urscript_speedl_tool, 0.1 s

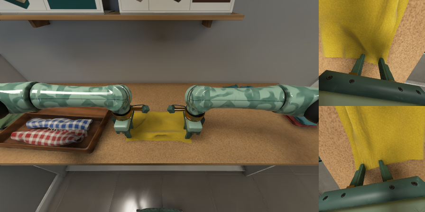R 126 431 254, -1 100 0, 2 0 100, 38. L -135 431 257, 0 100 0, -1 0 -100, 38. Base. Head 0 46. Camera 1267, 0 72 70, 100 0 0

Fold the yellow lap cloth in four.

speedl(in_tool([0.000, -0.005, -0.060, -0.01, 0.05, 0.00]), a=5) # right
rq_move(160) # right
speedl(in_tool([0.000, 0.002, -0.057, 0.00, 0.00, 0.04]), a=5) # left
rq_move(160) # left
set_base([0.000, 0.000, 0.00])
set_head([0.00, 0.00])
